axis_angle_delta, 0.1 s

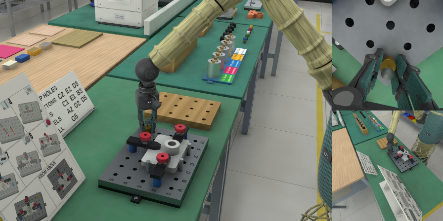R 783 -249 55, -1 0 -100, 98 19 -1, 25. Base. Camera 780 1008 815, -5 -88 -48, -100 4 3

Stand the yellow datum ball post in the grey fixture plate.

position: 0.0 0.0 0.0; gripper: 3.6
base: 0.0 0.0 0.0
